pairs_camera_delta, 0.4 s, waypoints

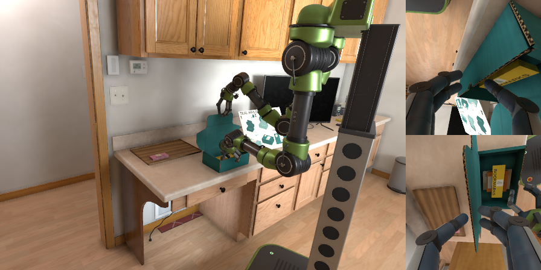R 112 -129 1509, -25 91 33, 59 41 -69, 16, tips 0 -17 146, 12 16 146, -12 16 147. L 169 129 1442, 33 57 75, -82 -22 52, 35, tips 0 27 145, 12 -26 147, -12 -26 146. Base. Camera 1413, 5 -95 -32

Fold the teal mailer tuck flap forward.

R: position x=-1 y=+5 z=+2 rotation rx=+0.0 ry=+0.1 rz=+0.1 grip=-15 thumb thumb_x=+0 thumb_y=+8 thumb_z=+0 index index_x=+0 index_y=-8 index_z=+0 middle middle_x=+0 middle_y=-8 middle_z=+0 | L: position x=+5 y=+12 z=-4 rotation rx=+0.0 ry=-0.1 rz=+0.0 grip=+1 thumb thumb_x=+0 thumb_y=+0 thumb_z=+0 index index_x=+0 index_y=-1 index_z=+0 middle middle_x=+0 middle_y=-1 middle_z=+0 | base forward=+0 left=+0 turn_left=+0.0
